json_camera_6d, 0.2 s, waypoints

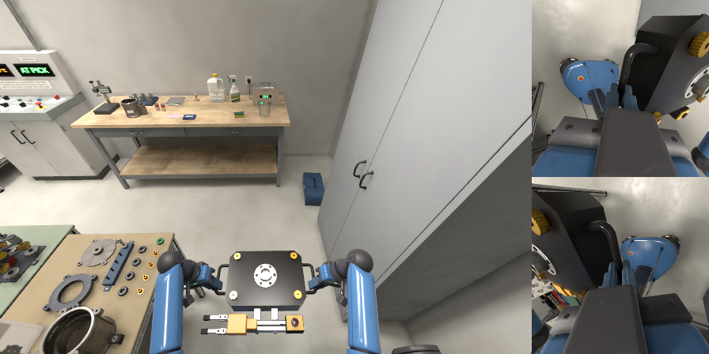R 178 404 752, -49 64 59, 87 36 34, 12. L -181 406 752, 50 64 59, 87 -37 -34, 12. Base. Head 0 42. Camera 927, 0 -74 -67
{"right": {"position": [0.178, 0.404, 0.752], "rotation": [-0.012, -0.678, 0.735, 0.869, 0.356, 0.343], "gripper": 0.012}, "left": {"position": [-0.181, 0.406, 0.752], "rotation": [0.004, -0.679, 0.734, 0.866, -0.365, -0.343], "gripper": 0.012}, "base": [0.000, 0.000, 0.000], "head": [-0.002, 0.732]}

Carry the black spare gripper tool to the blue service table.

{"right": {"position": [0.181, 0.400, 0.746], "rotation": [-0.002, -0.669, 0.743, 0.863, 0.375, 0.340], "gripper": 0.000}, "left": {"position": [-0.182, 0.402, 0.745], "rotation": [0.013, -0.675, 0.738, 0.864, -0.364, -0.349], "gripper": 0.000}, "base": [0.037, -0.001, 0.002], "head": [-0.003, 0.732]}
